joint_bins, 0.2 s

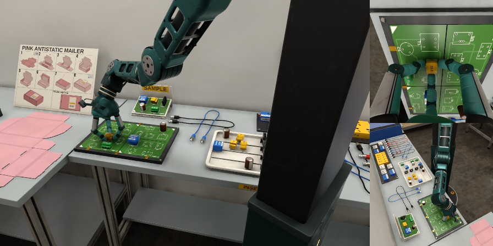R joints 5 33 46 40 -84 79, 550 31 30, 2 0 -100, -2 -100 0, 29, tips 0 -23 152, 21 12 152, -17 10 151. Torso joints 836. Base. Camera -211 431 534, 60 -64 -49, -73 -68 -1

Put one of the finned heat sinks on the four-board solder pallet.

128 127 132 128 125 130 57 128 128 128 128 128 128 126 129 129 128 128 128 128
